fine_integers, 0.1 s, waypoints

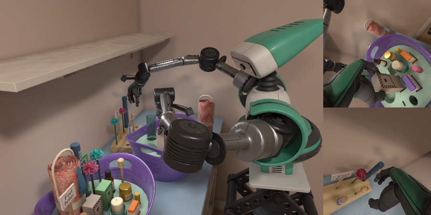R 677 -235 224, 0 0 -100, 76 -65 0, 48, tips 15 15 125, 24 78 126, 6 78 126, -10 40 66, -22 39 60. L 425 32 229, 34 -3 -94, 8 100 0, 45, tips 16 -15 124, 24 -75 125, 6 -75 126, -10 -43 56, -22 -42 51. Base. Camera 135 889 684, 30 -88 -37, -95 -32 -2
67732,-23492,22440,28446,13207,2,4769,1502,1514,12478,2412,7764,12568,642,7801,12557,-997,4036,6625,-2157,3871,5996,42535,3228,22925,1107,27903,-224,4514,1575,-1504,12399,2409,-7500,12532,626,-7536,12556,-1033,-4273,5609,-2190,-4168,5090,0,0,0

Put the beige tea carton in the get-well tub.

67690,-23461,22397,28549,13101,6,4779,1510,1464,12474,2411,7718,12566,637,7847,12551,-999,4039,6625,-2136,3864,5998,42599,3186,21360,1104,27905,-223,3020,1661,-2605,12245,2292,-6906,12450,611,-7032,12449,-1071,-4231,5572,-2148,-4164,5082,23,25,-1
